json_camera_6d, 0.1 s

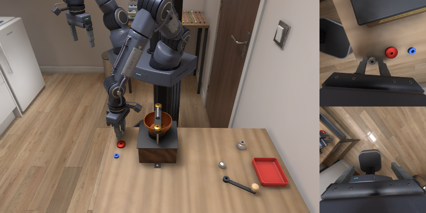R -342 -293 997, 0 80 61, -79 -37 49, 110. L -166 107 947, 0 80 61, -34 57 -75, 33. Base. Camera 1500, 0 -80 -61
{"right": {"position": [-0.342, -0.293, 0.997], "rotation": [-0.615, 0.477, -0.628, -0.789, -0.373, 0.489], "gripper": 0.110}, "left": {"position": [-0.166, 0.107, 0.947], "rotation": [0.941, 0.207, -0.269, -0.339, 0.569, -0.749], "gripper": 0.033}, "base": [0.000, 0.000, 0.000]}

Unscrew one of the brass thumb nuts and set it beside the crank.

{"right": {"position": [-0.342, -0.293, 0.997], "rotation": [-0.615, 0.477, -0.628, -0.789, -0.373, 0.489], "gripper": 0.110}, "left": {"position": [-0.166, 0.098, 0.941], "rotation": [0.938, 0.212, -0.275, -0.347, 0.568, -0.746], "gripper": 0.033}, "base": [0.000, 0.000, 0.000]}
